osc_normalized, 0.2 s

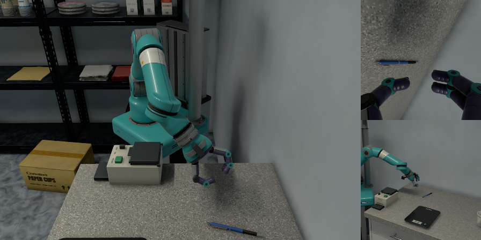R 247 536 106, -24 65 -72, -79 30 53, 27, tips 0 -21 108, 10 20 109, -10 20 109. Camera 703 853 612, -60 -61 -52, -71 71 -1

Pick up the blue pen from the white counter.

[0.081, 0.115, -0.106, -0.050, -0.216, 0.256, 0.50, 0.000, 0.000, 0.000, 0.000, 0.000, 0.000, 0.000, 0.000, 0.000]
